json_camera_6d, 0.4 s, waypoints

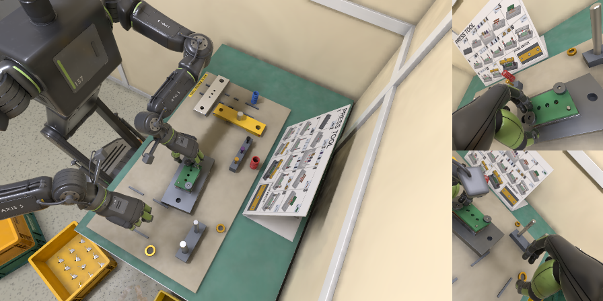R -257 181 798, -7 46 88, 97 22 -4, 37, tips 15 20 125, 24 73 126, 6 72 125, -10 40 66, -21 39 60. L -135 39 972, -7 46 88, -99 -14 0, 37, tips 15 -21 124, 24 -73 125, 6 -73 125, -10 -40 66, -22 -39 60. Base. Camera 972, 7 -46 -88
{"right": {"position": [-0.257, 0.181, 0.798], "rotation": [0.214, -0.858, 0.467, 0.974, 0.223, -0.036], "gripper": 0.037, "thumb": [0.015, 0.020, 0.125], "index": [0.024, 0.073, 0.126], "middle": [0.006, 0.072, 0.125], "ring": [-0.010, 0.040, 0.066], "little": [-0.021, 0.039, 0.060]}, "left": {"position": [-0.135, 0.039, 0.972], "rotation": [-0.125, 0.874, -0.469, -0.990, -0.143, -0.002], "gripper": 0.037, "thumb": [0.015, -0.021, 0.124], "index": [0.024, -0.073, 0.125], "middle": [0.006, -0.073, 0.125], "ring": [-0.010, -0.040, 0.066], "little": [-0.022, -0.039, 0.060]}, "base": [0.000, 0.000, 0.000]}

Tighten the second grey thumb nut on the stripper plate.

{"right": {"position": [-0.257, 0.181, 0.798], "rotation": [0.214, -0.858, 0.467, 0.974, 0.223, -0.036], "gripper": 0.037, "thumb": [0.015, 0.020, 0.125], "index": [0.024, 0.074, 0.126], "middle": [0.006, 0.073, 0.125], "ring": [-0.010, 0.040, 0.066], "little": [-0.021, 0.039, 0.060]}, "left": {"position": [-0.135, 0.040, 0.972], "rotation": [-0.128, 0.875, -0.468, -0.989, -0.145, 0.000], "gripper": 0.025, "thumb": [0.015, -0.027, 0.124], "index": [0.024, -0.065, 0.125], "middle": [0.006, -0.067, 0.125], "ring": [-0.010, -0.040, 0.066], "little": [-0.021, -0.039, 0.059]}, "base": [0.000, 0.000, 0.000]}
